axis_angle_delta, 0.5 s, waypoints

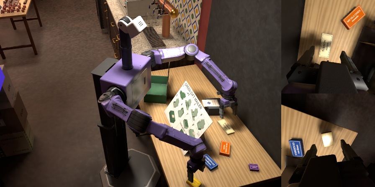R 581 -253 108, 11 -4 -99, -35 -94 -1, 82. L 646 263 127, 18 -20 -96, -72 -69 1, 87. Base. Camera 678 -1051 1279, -36 69 -62, 90 44 -3

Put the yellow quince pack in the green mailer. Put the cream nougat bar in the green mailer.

right position: -0.1 0.5 -9.0; rotation: 0.03 0.10 0.99 0.5
left position: 0.9 0.1 -10.8; rotation: 0.04 -0.99 0.17 0.7
